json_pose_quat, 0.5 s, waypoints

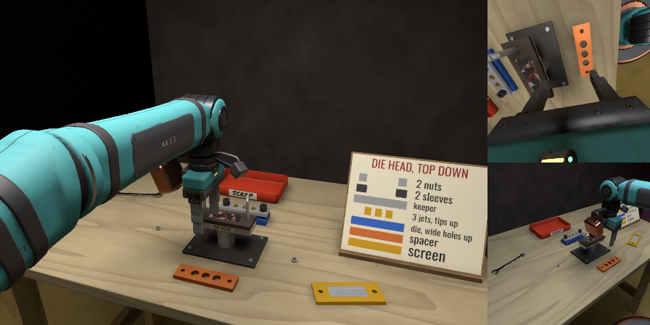R 405 -150 124, 0 0 -100, -91 42 0, 74. Base. Camera -254 -149 519, 92 -11 -38, -12 -99 0
{"arm": {"position": [0.405, -0.150, 0.124], "rotation": [0.001, -0.536, 0.844, -0.002], "gripper": 0.074}, "base": [0.000, 0.000, 0.000]}

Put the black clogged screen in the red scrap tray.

{"arm": {"position": [0.477, -0.181, 0.096], "rotation": [-0.002, -0.533, 0.846, 0.002]}}
